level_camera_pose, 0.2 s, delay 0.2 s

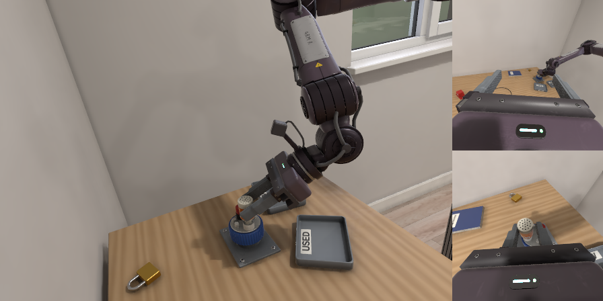R -9 338 463, -84 54 -2, -2 0 100, 36. L 536 45 169, -98 7 20, 19 -8 98, 110. Camera 437, -6 42 91, 99 15 0
R498584366416554498498500600036 L634511292402507520519492598110

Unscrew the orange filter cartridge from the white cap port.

R498583365418555515518500598036 L634511293402507520519492598110
